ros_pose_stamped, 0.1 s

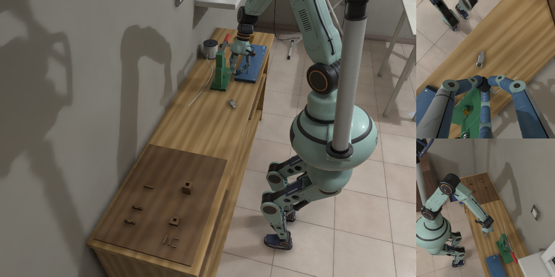R 351 -199 174, 11 27 -96, 95 27 18, 16, tips 0 -16 146, 11 7 146, -17 9 146. Base. Camera 90 1091 1018, 21 -68 -70, -96 -28 -2
pose: {position: {x: 0.3514, y: -0.1990, z: 0.1744}, orientation: {x: -0.589, y: -0.795, z: -0.141, w: 0.038}}
gripper: {position: 0.0159}
thumb: {thumb_x: 0.0000, thumb_y: -0.0157, thumb_z: 0.1462}
index: {index_x: 0.0111, index_y: 0.0067, index_z: 0.1457}
middle: {middle_x: -0.0167, middle_y: 0.0094, middle_z: 0.1464}
base: {forward: 0.0000, left: 0.0000, turn_left: 0.000}

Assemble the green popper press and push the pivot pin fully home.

pose: {position: {x: 0.3535, y: -0.2532, z: 0.1789}, orientation: {x: -0.584, y: -0.788, z: -0.191, w: 0.050}}
gripper: {position: 0.0014}
thumb: {thumb_x: -0.0010, thumb_y: -0.0008, thumb_z: 0.1383}
index: {index_x: -0.0046, index_y: -0.0023, index_z: 0.1358}
middle: {middle_x: 0.0022, middle_y: -0.0036, middle_z: 0.1345}
base: {forward: 0.0000, left: 0.0001, turn_left: 0.000}
